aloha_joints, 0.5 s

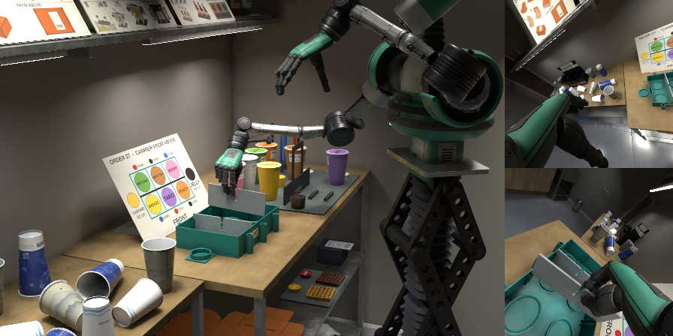R joints 26 32 -10 74 69 -74 -64, 531 -280 137, 9 6 -99, 50 86 10, 0, tips 16 38 124, 24 52 126, 5 51 126, -10 43 56, -22 42 51. L joints 113 60 -77 120 -96 94 -121, 412 179 530, 0 0 -100, -100 0 0, 96, tips 15 12 123, 21 -106 124, 4 -106 125, -13 -107 122, -28 -104 102. Torso joints 446. Base. Camera 799 1697 754, -16 -95 -26, -99 17 -1
[1.968, 1.049, -1.345, 2.099, -1.674, 1.639, -2.108, 1.00, 0.015, 0.012, 0.123, 0.021, -0.106, 0.124, 0.004, -0.106, 0.125, -0.013, -0.107, 0.122, -0.028, -0.104, 0.102, 0.449, 0.553, -0.171, 1.288, 1.207, -1.288, -1.115, 0.00, 0.016, 0.038, 0.124, 0.024, 0.052, 0.126, 0.005, 0.051, 0.126, -0.010, 0.043, 0.056, -0.022, 0.042, 0.051, 0.446, 0.000, 0.000, 0.000]

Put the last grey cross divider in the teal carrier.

[1.967, 1.049, -1.345, 2.099, -1.674, 1.639, -2.109, 1.00, 0.015, 0.012, 0.123, 0.021, -0.106, 0.124, 0.004, -0.106, 0.125, -0.013, -0.107, 0.122, -0.028, -0.104, 0.102, 0.458, 0.530, -0.182, 1.209, 1.212, -1.269, -1.160, 0.00, 0.018, 0.059, 0.115, 0.021, 0.042, 0.122, 0.005, 0.041, 0.120, -0.010, 0.043, 0.055, -0.021, 0.041, 0.051, 0.446, 0.000, 0.000, 0.000]
